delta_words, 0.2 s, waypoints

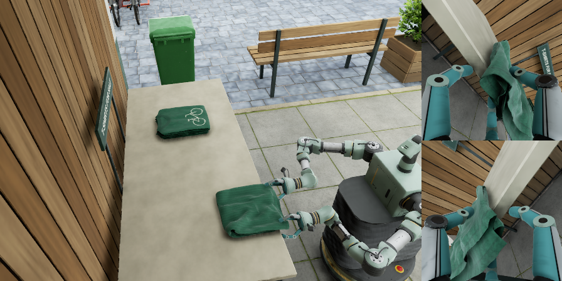R 257 1325 1112, -98 9 -16, 9 100 2, 73, tips 0 -44 146, 38 22 146, -40 23 147. L 294 1323 885, -98 8 -17, -8 -100 -2, 75, tips 0 44 147, 40 -23 147, -40 -23 147. Base. Camera 2117, -2 65 76, 100 4 0

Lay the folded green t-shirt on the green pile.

R up 4 near 4 close 13t500507500i494497500m506497500 L left 2 up 4 away 2 tipaway 0 close 13t500492500i494503500m506503500 B500500500
